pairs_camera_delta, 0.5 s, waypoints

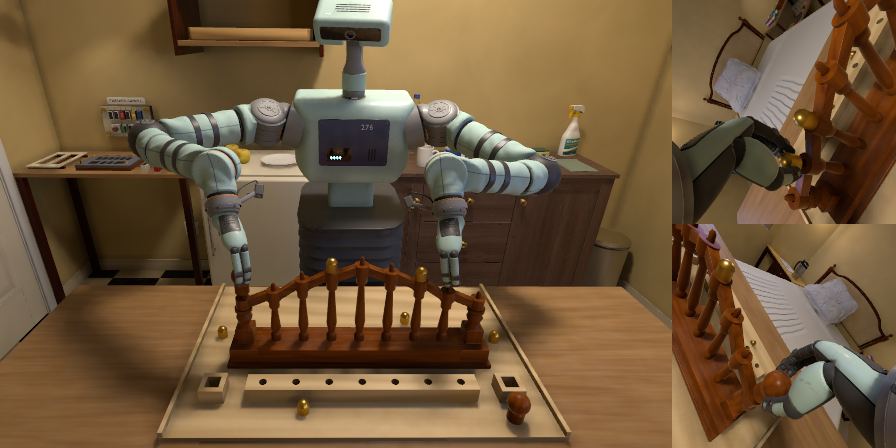R -179 94 762, -1 90 43, 35 40 -85, 32, tips 13 16 105, 20 61 105, 6 61 105. L 217 102 771, 19 90 39, 16 -42 89, 14, tips 12 -25 104, 20 -52 105, 5 -52 105. Base. Camera 611, 1 -91 -42

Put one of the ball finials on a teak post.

R: position x=+0 y=+12 z=+5 grip=+5 thumb thumb_x=+0 thumb_y=-3 thumb_z=+0 index index_x=+0 index_y=+3 index_z=+0 middle middle_x=+0 middle_y=+3 middle_z=+0 | L: position x=-1 y=+13 z=+6 grip=+4 thumb thumb_x=+0 thumb_y=+2 thumb_z=+0 index index_x=+0 index_y=-2 index_z=+0 middle middle_x=+0 middle_y=-3 middle_z=+0 | base forward=+0 left=+0 turn_left=+0.0
